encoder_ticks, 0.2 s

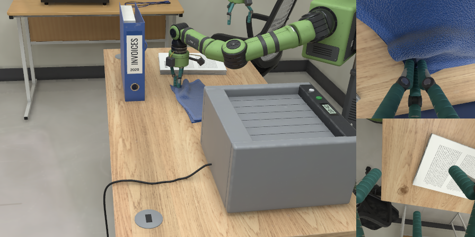R joints 118 1 -105 73 -59 86 -113, 474 53 225, 0 0 -100, 0 100 0, 102. L joints 61 49 -55 71 68 -94 70, 541 383 19, 0 0 -100, -83 56 0, 7. Torso joints 599. Camera -484 1851 839, 50 -72 -48, -81 -58 4
3389,2063,849,2878,1376,3021,758,102,2738,2611,1423,2853,2826,973,2848,7,599

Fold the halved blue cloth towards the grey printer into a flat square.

3389,2062,849,2878,1376,3022,758,102,2732,2619,1425,2862,2828,974,2850,4,599
